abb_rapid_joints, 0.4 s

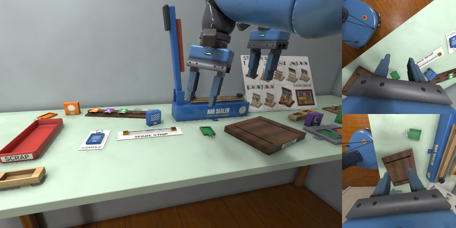R joints -19 18 92 0 -110 115, 513 -69 226, 1 0 -100, 99 -11 1, 48. L joints -13 15 87 -9 -103 -49, 513 153 177, 0 16 -99, 87 49 8, 48. Torso joints 845. Base. Camera 190 434 299, 80 -48 -37, -50 -86 3
T_ROB_R: MoveAbsJ [-18.5,18.0,91.7,0.0,-109.5,114.6], vmax, fine, tool0;
T_ROB_R: g_MoveTo 48.0;
T_ROB_L: MoveAbsJ [-12.8,14.8,86.7,-9.2,-103.5,-49.5], vmax, fine, tool0;
T_ROB_L: g_MoveTo 48.0;
Set_torso [845.0];
Set_base [0.0,0.0,0.0];

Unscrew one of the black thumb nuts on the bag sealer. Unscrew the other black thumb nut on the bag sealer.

T_ROB_R: MoveAbsJ [-18.5,17.9,91.8,0.0,-109.6,114.6], vmax, fine, tool0;
T_ROB_L: MoveAbsJ [-12.8,14.8,86.8,-9.3,-103.6,-49.4], vmax, fine, tool0;
Set_base [42.0,-1.7,-3.8];
